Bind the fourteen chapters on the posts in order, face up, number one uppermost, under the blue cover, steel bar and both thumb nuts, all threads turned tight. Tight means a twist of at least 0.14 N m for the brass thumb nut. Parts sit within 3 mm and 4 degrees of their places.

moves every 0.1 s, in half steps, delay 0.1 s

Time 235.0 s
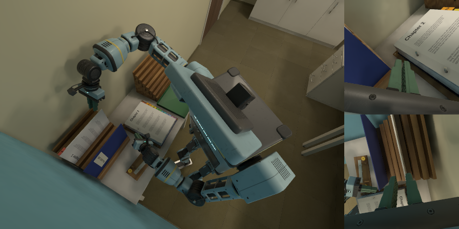C560 R408688358481594471413497549017e470637432 L455753353452545575580557517003e543735267

hold
hold
R500500500
R499502498500500500497
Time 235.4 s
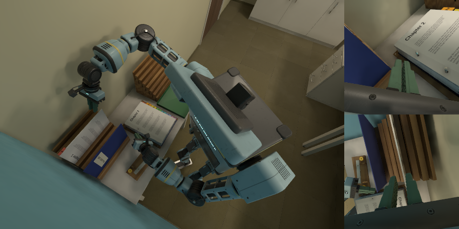C560 R408688358481594471413497549017e470637432 L455753353452545575580557517003e543735267

R496510493
R491520487
R487532479
R484538472
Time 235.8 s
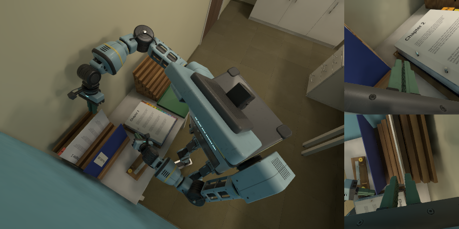C560 R406693355481594471413497548014e468637429 L455753353452545575580557517003e543735267

R482536473
R486532478
R489534481500500500500
R492540481
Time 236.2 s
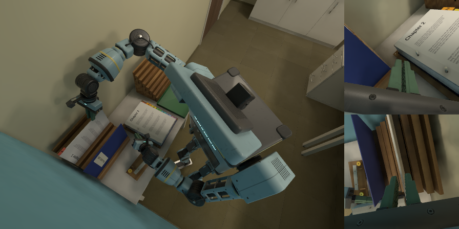C560 R403700350481594471413497548014e464639423 L455753353452545575580557517003e543735267

R493538482499500498500
R493534485
R494530487
R495524488
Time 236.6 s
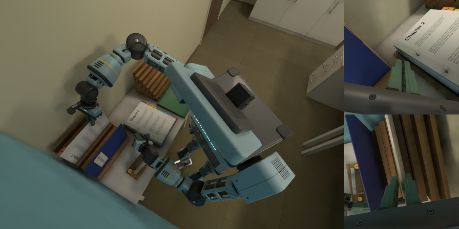C560 R402708346482594471413498548014e461641419 L455753353452545575580557517003e543735267

R498512494
R499504498
hold
R500500500500500500486
hold
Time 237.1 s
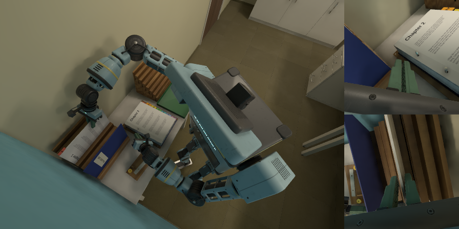C560 R401710345482594471413498548014e461641418 L455753353452545575580557517003e543735267

hold
hold
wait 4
R498498501
hold
